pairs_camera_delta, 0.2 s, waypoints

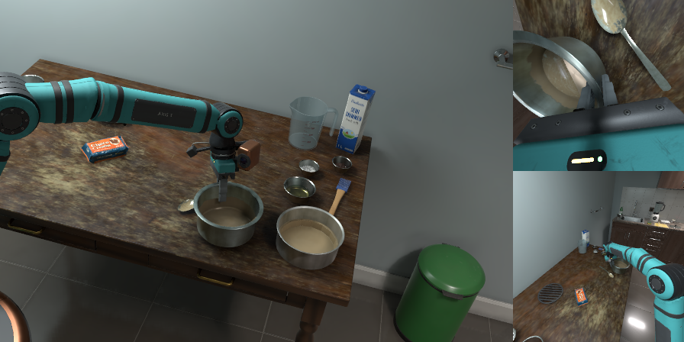R -99 70 1685, -5 92 39, -27 -39 88, 14. Camera 1172, 13 -77 -62

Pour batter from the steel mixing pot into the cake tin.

position x=+1 y=+0 z=-1 rotation rx=-0.5 ry=+0.0 rz=-0.1 grip=-14
